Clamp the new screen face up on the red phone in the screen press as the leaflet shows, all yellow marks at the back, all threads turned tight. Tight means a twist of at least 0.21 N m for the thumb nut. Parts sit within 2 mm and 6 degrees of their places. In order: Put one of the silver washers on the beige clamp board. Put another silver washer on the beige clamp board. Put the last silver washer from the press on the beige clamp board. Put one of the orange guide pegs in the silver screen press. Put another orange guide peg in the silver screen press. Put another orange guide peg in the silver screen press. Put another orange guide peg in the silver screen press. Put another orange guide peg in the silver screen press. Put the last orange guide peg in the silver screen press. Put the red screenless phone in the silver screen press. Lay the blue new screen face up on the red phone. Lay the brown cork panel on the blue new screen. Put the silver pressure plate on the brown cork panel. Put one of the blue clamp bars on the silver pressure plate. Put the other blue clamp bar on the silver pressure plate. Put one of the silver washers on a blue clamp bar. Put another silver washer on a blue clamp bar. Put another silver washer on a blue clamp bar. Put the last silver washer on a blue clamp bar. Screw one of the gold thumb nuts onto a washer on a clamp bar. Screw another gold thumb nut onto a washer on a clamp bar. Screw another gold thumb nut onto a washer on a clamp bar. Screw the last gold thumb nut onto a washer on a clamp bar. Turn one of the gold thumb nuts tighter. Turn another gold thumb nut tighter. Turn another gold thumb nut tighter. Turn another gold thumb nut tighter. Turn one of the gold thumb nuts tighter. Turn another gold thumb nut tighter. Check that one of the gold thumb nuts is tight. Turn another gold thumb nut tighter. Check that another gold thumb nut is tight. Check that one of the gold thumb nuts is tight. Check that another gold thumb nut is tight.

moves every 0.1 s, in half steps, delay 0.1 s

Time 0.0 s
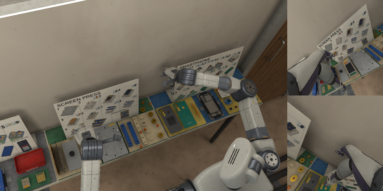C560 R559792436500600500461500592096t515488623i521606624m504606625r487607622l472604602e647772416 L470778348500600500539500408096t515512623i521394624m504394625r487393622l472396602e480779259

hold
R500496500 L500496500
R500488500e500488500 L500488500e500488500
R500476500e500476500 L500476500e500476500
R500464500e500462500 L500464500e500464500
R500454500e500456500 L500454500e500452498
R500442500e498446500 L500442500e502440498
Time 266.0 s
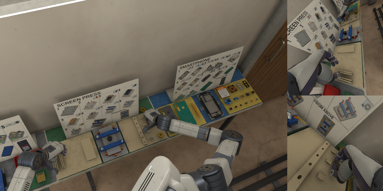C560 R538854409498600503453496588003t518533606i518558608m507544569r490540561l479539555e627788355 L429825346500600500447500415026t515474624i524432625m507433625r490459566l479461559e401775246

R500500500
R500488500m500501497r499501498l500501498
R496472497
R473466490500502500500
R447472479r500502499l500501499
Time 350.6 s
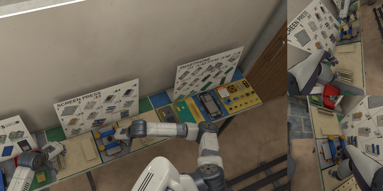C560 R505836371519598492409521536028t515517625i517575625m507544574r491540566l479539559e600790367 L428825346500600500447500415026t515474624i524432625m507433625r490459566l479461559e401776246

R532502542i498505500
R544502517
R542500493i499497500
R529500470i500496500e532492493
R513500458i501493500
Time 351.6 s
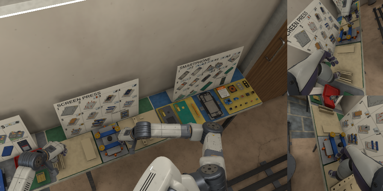C560 R508836368519598492409521536024t515517625i516568625m507544574r491540566l479539559e603790366 L429824346500600500447500415026t515474624i524432625m507433625r490459566l479461559e401776246

R481502545i499509501
R508500550i499510501
R531500544i498506500
R544502519
R544502493i499497499
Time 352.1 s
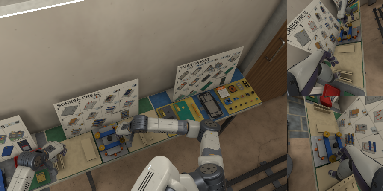C560 R509837376519598492409521536031t515517624i515583626m507544574r491540566l479539559e605788367 L429825346500600500447500415026t515474624i524432625m507433625r490459566l479461559e401776246

R531500471i499495500
R513500458i500494500
R489500454i502493500
R467502452i502493500
R452502474i501501500
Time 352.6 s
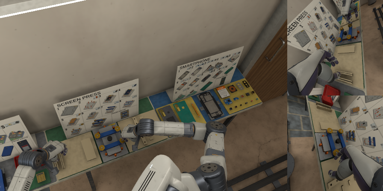C560 R512837369519598492410521537025t515517624i515570625m507544574r491540566l479539559e607790365 L430824346500600500447500415026t515474624i524432625m507433625r490459566l479461559e401775247

R449504502i501506501
R463504530i501508501
R482502546i500510501
R508500548i499509501
R530500543
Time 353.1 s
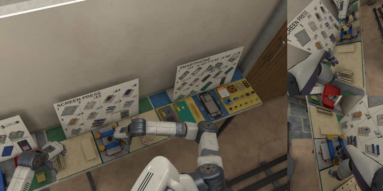C560 R505837373519598492409521536030t515517625i517580626m507544574r491540566l479539559e601790367 L429825346500600500447500415026t515474624i524432625m507433625r490459566l479461559e401776246

R544502519
R545502495i498496499
R531500471i499495499
R515500458i500492499
R489500454i502491500e492506499
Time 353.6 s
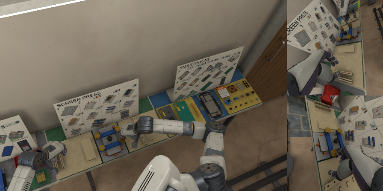C560 R514837374520598493410521538031t515517624i513581625m507544574r491540566l479539559e609789365 L429825346500600500447500415026t515474624i524432625m507433625r490459566l479461559e401776247

R467502452i502493500
R452502474
R449502504i501505501
R461502530i500507501
R480502547i500509502
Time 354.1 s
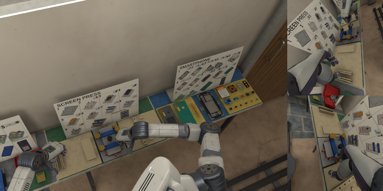C560 R506837369520598492409521536025t515517625i517569625m507544574r491540566l479539559e601791367 L429825346500600500447500415026t515474624i524432625m507433625r490459566l479461559e401775246

R508502550i499509501
R531500544i498506501
R544500519i498500500
R545500499i498496500
R528500488i499495499
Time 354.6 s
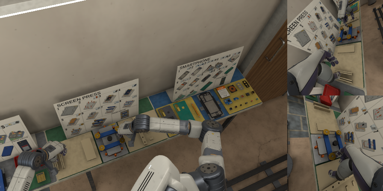C560 R511837376519598492409521536032t515517624i514583626m507544574r491540566l479539559e607788367 L429825346500600500447500415026t515474624i524432625m507433625r490459566l479461559e401775247

Ri501493499
R501500496i501494499
Ri501497500
Ri501497500
R502500490i502498500
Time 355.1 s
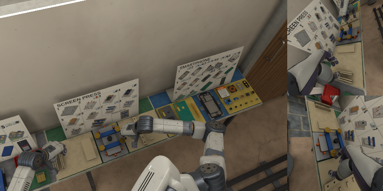C560 R513837375519598492409521537028t515517624i514575625m507544574r491540566l479539559e608788366 L429825346500600500447500415026t515474624i524432625m507433625r490459566l479461559e401775246

R503500470
R496500459
R477500454
R460502469i501504501
R451502492i501507502
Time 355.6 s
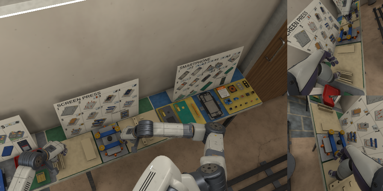C560 R511837367519598492409521537026t515517625i516571625m507544574r491540566l479539559e606790365 L429824346500600500447500415026t515474624i524432625m507433625r490459566l479461559e401775247

R460502522i500507501
R475502541i500507501
R487500544i499506500
R489498541i499507500
R492500527i498502500
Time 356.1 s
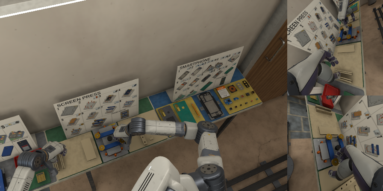C560 R504837374520598492409521536030t515517624i516579626m507544574r491540566l479539559e599790367 L429825346500600500447500415026t515474624i524432625m507433625r490459566l479461559e401775246

Ri498498500
Ri499497500
hold
R500500500i500498500
hold
